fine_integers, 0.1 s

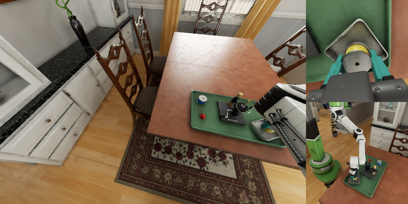R 645 -511 75, 0 0 -100, -38 -93 0, 57. Base. Camera 515 185 632, 58 -8 -81, -13 -99 0
64503,-51066,7457,30822,-6056,6,5688,0,0,0

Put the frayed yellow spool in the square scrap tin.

64517,-51072,5917,30807,-6058,43,4554,4,-3,1
